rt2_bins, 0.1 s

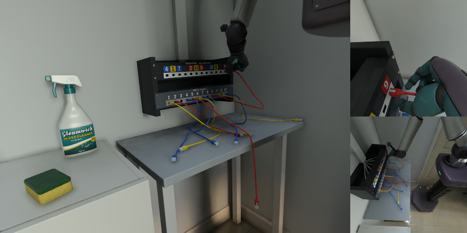R 596 -175 1049, 70 -9 -71, -12 -99 0, 9, tips 15 30 125, 15 64 125, 6 44 74, -9 40 66, -21 39 59. Base. Camera -43 588 1031, 82 -53 -20, -56 -83 -8

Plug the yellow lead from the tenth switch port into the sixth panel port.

0 118 123 132 129 130 119 233 128 128 128 128 128 128 128 128 128 128 128 128 128 128 128 128 128 128
